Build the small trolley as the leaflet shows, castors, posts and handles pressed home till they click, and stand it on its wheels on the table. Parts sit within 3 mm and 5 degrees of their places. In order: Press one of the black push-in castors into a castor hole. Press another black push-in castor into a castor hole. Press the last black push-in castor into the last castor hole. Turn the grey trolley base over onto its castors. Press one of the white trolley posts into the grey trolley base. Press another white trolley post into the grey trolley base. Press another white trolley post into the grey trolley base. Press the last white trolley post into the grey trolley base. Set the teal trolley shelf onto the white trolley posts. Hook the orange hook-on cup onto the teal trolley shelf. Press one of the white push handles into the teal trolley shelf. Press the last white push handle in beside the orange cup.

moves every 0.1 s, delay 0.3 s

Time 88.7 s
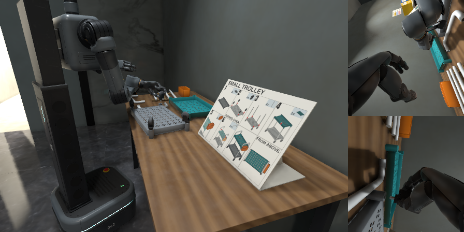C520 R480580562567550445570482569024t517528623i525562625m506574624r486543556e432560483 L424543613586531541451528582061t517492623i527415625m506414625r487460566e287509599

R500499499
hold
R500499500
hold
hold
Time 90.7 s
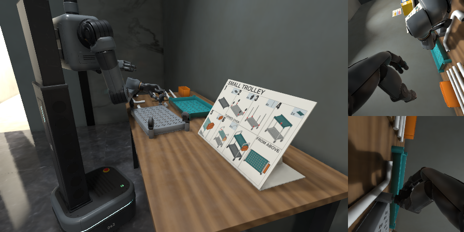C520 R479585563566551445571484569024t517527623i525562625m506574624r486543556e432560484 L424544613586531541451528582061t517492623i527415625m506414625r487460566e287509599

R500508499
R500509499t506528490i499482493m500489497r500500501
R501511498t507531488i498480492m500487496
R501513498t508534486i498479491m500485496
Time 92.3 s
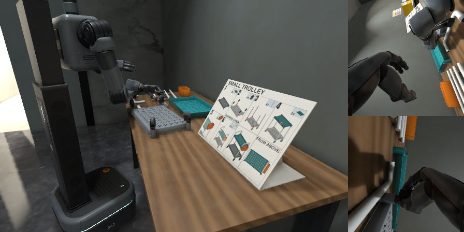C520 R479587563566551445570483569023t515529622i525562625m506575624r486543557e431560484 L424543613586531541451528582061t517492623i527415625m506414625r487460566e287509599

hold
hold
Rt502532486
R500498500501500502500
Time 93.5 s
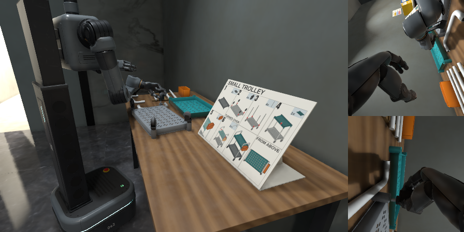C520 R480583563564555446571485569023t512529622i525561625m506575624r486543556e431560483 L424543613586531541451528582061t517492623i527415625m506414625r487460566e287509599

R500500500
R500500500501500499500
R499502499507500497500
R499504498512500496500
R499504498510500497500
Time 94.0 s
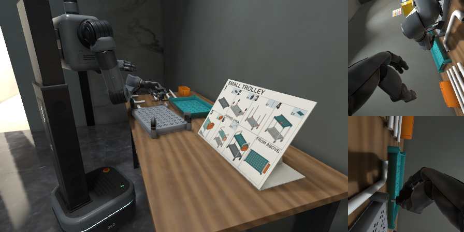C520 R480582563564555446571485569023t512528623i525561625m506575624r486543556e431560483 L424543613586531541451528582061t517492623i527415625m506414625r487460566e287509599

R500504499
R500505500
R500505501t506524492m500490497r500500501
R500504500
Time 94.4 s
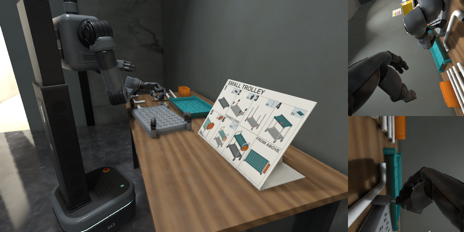C520 R479583563567558453570473566023t511528623i525561625m506575624r486543556e431560479 L424543613586531541451528582061t517492623i527415625m506414625r487460566e287509599

R500504500
hold
hold
hold
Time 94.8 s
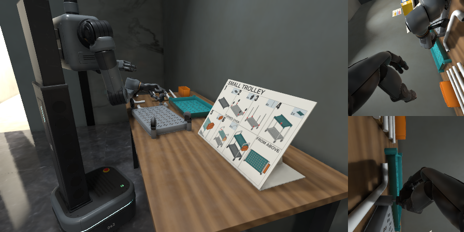C520 R480585563567558454570473566023t512528623i525561625m506575624r486543556e431560479 L424543613586531541451528582061t517492623i527415625m506414625r487460566e287509599

R500503500
R500507500
R500509499
R501509499
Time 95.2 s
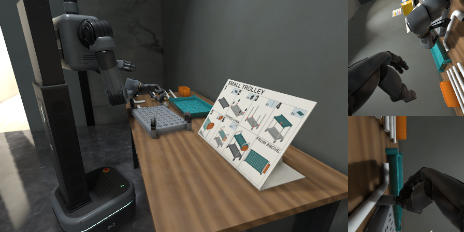C520 R480586563567558453570473566023t512528623i525561625m506575624r486543557e431560479 L424543613586531541451528582061t517492623i527415625m506414625r487460566e287509599

R501510499t507527490i499485494m500488496
R501512498t509530488i499483493m500486496
R501514498t510533486i498481492m500485495
R501515498t511533487
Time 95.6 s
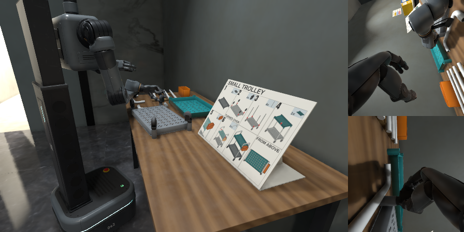C520 R479588563567558454570472566023t510529622i525561625m506575624r486543557e431560480 L424543613586531541451528582061t517492623i527415625m506414625r487460566e287509599

R501515497
R502515497
hold
hold
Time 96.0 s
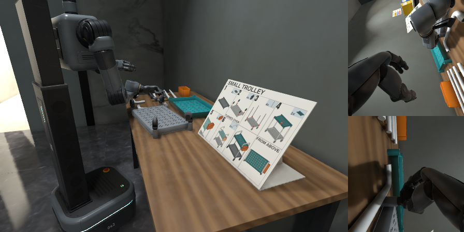C520 R479588564568558455569471566021t508530622i525560624m506575624r486543557e431560480 L423543613586531541451528582061t517492623i527415625m506414625r487460566e287509599

R502511497
R502507497
R503503498
R503500498e503499499
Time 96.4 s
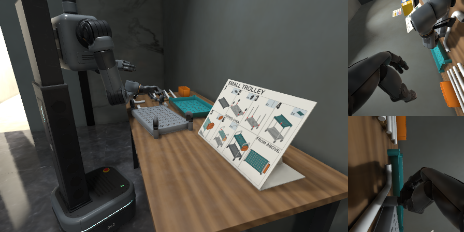C520 R479588563568558455569470566021t508530622i525560624m506575624r486543557e431560480 L423543613586531541451528582061t517492623i527415625m506414625r487460566e287509599

R501497498e503498500
R499494498
hold
R497496499
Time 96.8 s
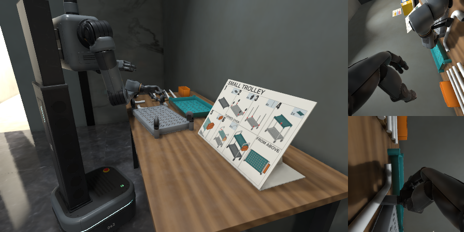C520 R480588563567559455569472567021t510531622i525562625m506575624r486543557e431561479 L424544613586531541451528582061t517492623i527415625m506414625r487460566e287509599

hold
hold
hold
R498503499t508531486
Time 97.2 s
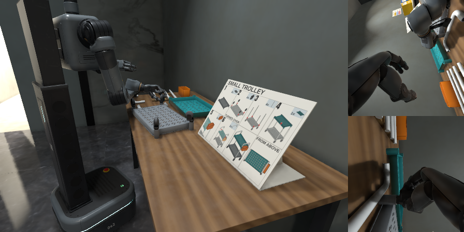C520 R480587563567559455569473567022t510531622i525562625m506575624r486543557e432560479 L424543613586531541451528582061t517492623i527415625m506414625r487460566e287509599

R498506499t506524491i499485495m500488496
R499504500t502509498i500495499m500496499
Rt501500500i500501500m500501500
Rt501499500i500502500m500502500
Rt501499500i500502500m500502500
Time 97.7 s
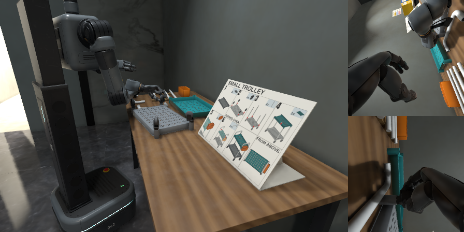C520 R480587563567559455569472567022t510530622i525561625m506575624r486543557e432560479 L424543613586531541451528582061t517492623i527415625m506414625r487460566e287509599

Rt501499500i500503500m500502500
Rt502494500i501507500m500505500r500499501
Rt506485501i502517500m500511500r500499505
Rt507483500i502519499r500497507
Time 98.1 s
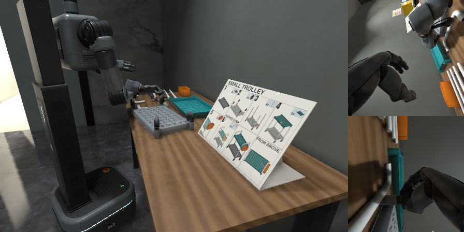C520 R480588563567558454570473567027t509528622i525564625m506578625r486543557e432560479 L424543613586531541451528582061t517492623i527415625m506414625r487460566e287509599

Rt507486500i501510500m500504500r500498507
Rt503497500i500501500m500499500r500499505
Rt500502501m500496500
Rt499504501m500496500
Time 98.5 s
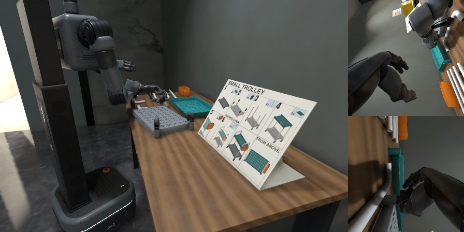C520 R479588563567558454570473566052t514515623i527579625m506588625r487541561e432560479 L424543613586531541451528582061t517492623i527415625m506414625r487460566e287509599

Ri500499500m500495500r500500501
Rm500496500
Rm500496500
R500498500t500498500i500502500m500500499
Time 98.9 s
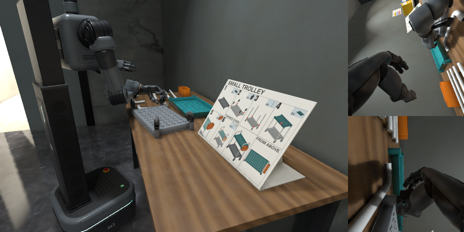C520 R480588563567558454570473566054t517512624i527581625m506585625r487540566e432560479 L424543613586531541451528582061t517492623i527415625m506414625r487460566e287509599

R497488501m500501500
R494476502t500497500i500503500m500503500
R492470502t500497500
R492470502i500502500m500502500
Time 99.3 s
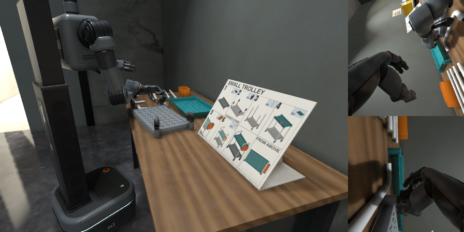C520 R479588563567558453570473566051t517513624i527581625m506581625r487540567e432560479 L424543613586531541451528582061t517492623i527415625m506414625r487460566e287509599

R493470502t500497500i500503500m500503500
R494472502
R496483501
R498494500
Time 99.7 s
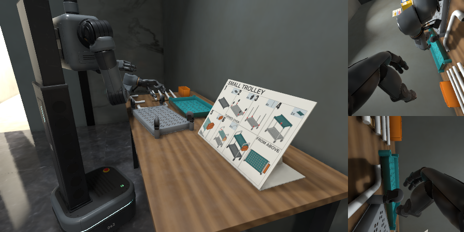C520 R477578563567558454570473566057t516510624i527583625m506583625r487540567e431560481 L424543613586531541451528582061t517492623i527415625m506414625r487460566e287509599

hold
hold
hold
R500495500e503495501 L500495500e500495500
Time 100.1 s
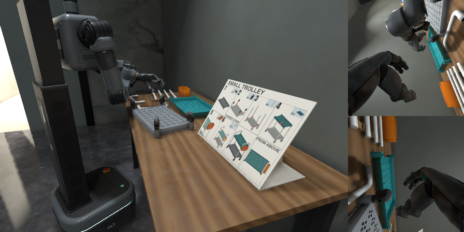C520 R475568564567558454570473566062t516508624i527586625m506586625r487540567e430560482 L424543613586531541451528582061t517492623i527415625m506414625r487460566e287509599

R500487500e503486501 L500486500e500487500
R500480500e501480501 L500479500e500480500
R500477500e500479501 L500477499e500478500
R500478500e500479501 L500478499e500478500
R500483500e500479499 L500483500e500481500
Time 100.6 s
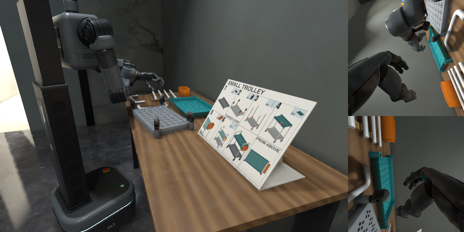C520 R475566564567558454570473566062t516508624i527586625m506586625r487540567e431558482 L424541614586531541451528582061t517492623i527415625m506414625r487460566e287506599

R500491500e500487499 L500491500
hold
hold
hold
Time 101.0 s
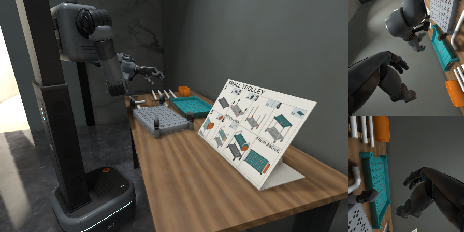C520 R475556564567558454570473566062t516508624i527586625m506586625r487540567e431548483 L424531613586531541451528582061t517492623i527415625m506414625r487460566e287497599

hold
B500500499
B500500493
B500500483
B500500471
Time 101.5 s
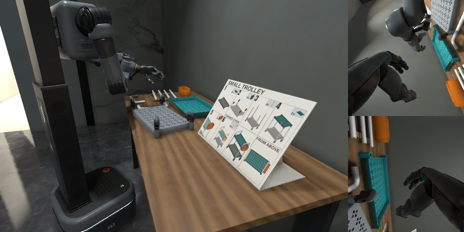C520 R475556564567558454570473566062t516508624i527586625m506586625r487540567e431547482 L424531613586531541451528582061t517492623i527415625m506414625r487460566e287496599

R501501499 B500500461
R501501498 L502500499 B500500452
R501500498 B500500444
B500500438
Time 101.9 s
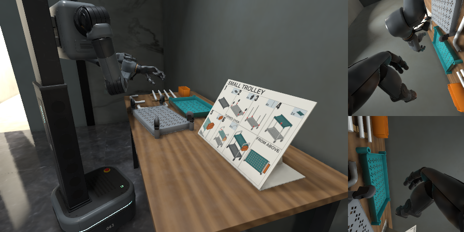C520 R477556560565558451573473563062t516508624i527586625m506586625r487540567e430547480 L429531611588531537454528584061t517492623i527415625m506414625r487460566e292496602

B500500432
B500500427
B500500422
B500500420
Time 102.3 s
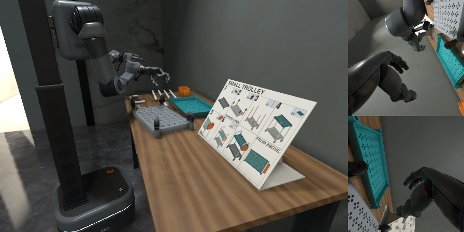C520 R485556541556558441582473551062t516508624i527586625m506586625r487540567e426547469 L446531599592531522469528591061t517492623i527415625m506414625r487460566e309497613

R500500499 B500500418
B500500419
B500500421
B500500423
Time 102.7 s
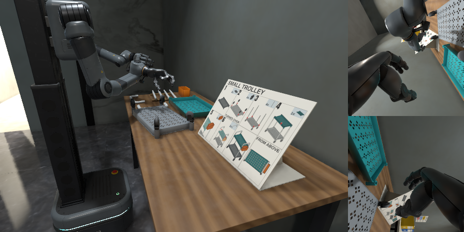C520 R491556513541558430591473531062t516508624i527586625m506586625r487540567e417547457 L466531579595531501490528595061t517492623i527415625m506414625r487460566e336497624

B500500427
B500500433
B500500440
B500500448
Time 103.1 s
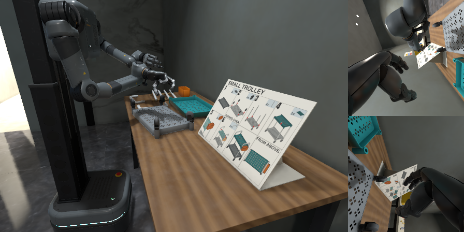C520 R490556483523558422596473508062t516508624i527586625m506586625r487540567e405547447 L481531553592531478513528595061t517492623i527415625m506414625r487460566e365497628

R500499501 B500500456
B500500464
R500500501 B500500474
L500500501 B500500485
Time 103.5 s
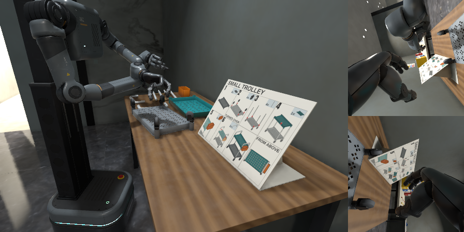C520 R484556461508558419596473490062t516508624i527586625m506586625r487540567e394547441 L489531531587531462530528591061t517492623i527415625m506414625r487460566e389497626

R500500502
hold
hold
hold
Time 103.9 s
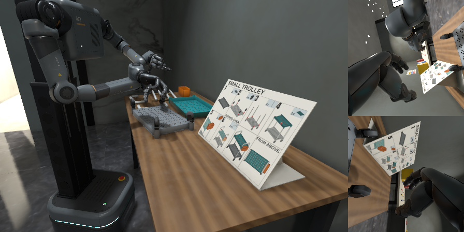C520 R481556451502558419595473482062t516508624i527586625m506586625r487540567e389547439 L491531521583531454538528588061t517492623i527415625m506414625r487460566e399497624

R500500499 L500500500
hold
hold
R500500500501500500500 L502499500500499501500t500499500m500501500
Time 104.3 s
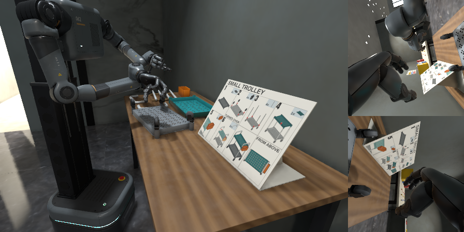C520 R481556452502558419595473482062t516508624i527586625m506586625r487540567e389547439 L491531521583531454538528588061t517492623i527415625m506414625r487460566e399496624

R500502498507499500500 L511494498499493504500t500494500i499506500m500506500
R500504495514497500500i500499500 L521488495498487508500t500491500i499511500m500512500
R500505493518496500500m500499500e489501489 L526485494498485510500t500488500i499512500m500512500
R500505493518497500500m500499500e492499483 L526484494498484511500t500489500i499507500m500507500
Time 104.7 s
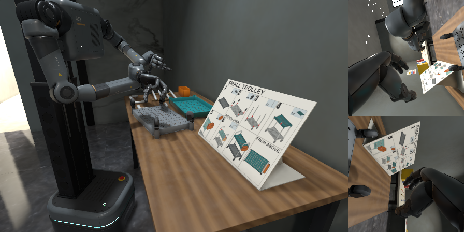C520 R481556452502558419595473482062t516508624i527586625m506586625r487540567e389547439 L491531522583532455537528588061t517492623i527415625m506414625r487460566e399496624

R501505493518497500500t501504500i500498500m500498500r500500499e490499486 L526485495497484510500t501492499i500504499m500503499
R501506493518497500500t500501500i500499500m500499500r500501500 L523486497496484510500t500502500i500503500m500502500
R500506494518497500500t500502500i500498500m500498500r500500499 L521487499495483510500t500499500m500503500
R500505494518497499500t500499500i500500501m500499500r500500501 L518488500495483509500t501489498i500506499m500506499r500499499
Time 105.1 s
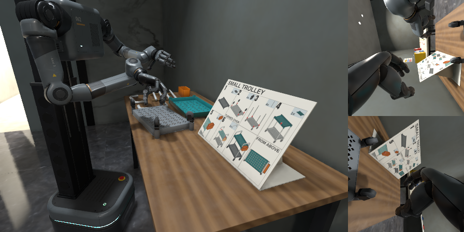C520 R481559450505576435596478481061t516508624i527585625m506585625r487540567e385548435 L501526520586543472513535593037t517480624i526427625m506427625r487460566e400510618

R500506493518496499500i500501500m500501500 L516489501494483508500t500499500i500501500m500501500r500500501
R500507492517496500500i500500499m500501500 L513489501493484507500t500495499i500503499m500503499r500499500
R500506493517497500500t500501500i500500499 L511490502493484507500t499504501i500498501m500498501r500500501
R501506493518497500500m500499500 L510492504493483507500
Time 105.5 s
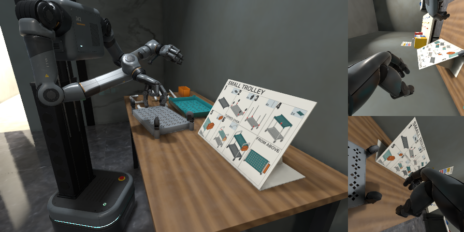C520 R481562448508591459596483480058t517510624i527584625m506584625r487540566e378548433 L511521520583554488486541590028t517475623i526431624m506431624r487460566e404527605

R501507493518497500500t500503500i500498501m500498500r500500499 L509493504492483506500
R500507493518497500500t500501500i500499501m500499500 L507494504492484505500
R500506493518497499500 L506495504492484505500
R500507493517497500500 L504496505492483504500
